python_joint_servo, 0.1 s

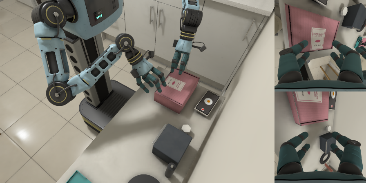R joints 27 35 -46 133 14 -98 57, 464 -125 151, 64 1 -76, 76 -2 64, 59, tips 19 -38 131, 19 37 131, -19 38 131, -19 -38 131. L joints 79 41 -88 101 -90 58 -22, 493 34 139, 12 -49 -87, 14 -85 50, 60, tips 18 38 131, 19 -38 131, -19 -39 131, -19 38 131. Torso joints 667. Base. Camera 686 -554 755, -36 49 -80, 82 57 -2
right.servo_j([0.476, 0.608, -0.799, 2.328, 0.236, -1.709, 1.001])
right.gripper.move(0.059)
right.move_thumb(0.019, -0.038, 0.131)
right.move_index(0.019, 0.037, 0.131)
right.move_middle(-0.019, 0.038, 0.131)
right.move_ring(-0.019, -0.038, 0.131)
left.servo_j([1.380, 0.709, -1.536, 1.770, -1.573, 1.008, -0.384])
left.gripper.move(0.060)
left.move_thumb(0.018, 0.038, 0.131)
left.move_index(0.019, -0.038, 0.131)
left.move_middle(-0.019, -0.039, 0.131)
left.move_ring(-0.019, 0.038, 0.131)
torso.move(0.667)
base.move(0.000, 0.000, 0.000)

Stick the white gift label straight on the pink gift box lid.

right.servo_j([0.477, 0.608, -0.800, 2.327, 0.234, -1.711, 1.001])
right.move_index(0.019, 0.038, 0.131)
left.servo_j([1.366, 0.885, -1.503, 1.827, -1.493, 1.040, -0.524])
left.move_thumb(0.019, 0.038, 0.131)
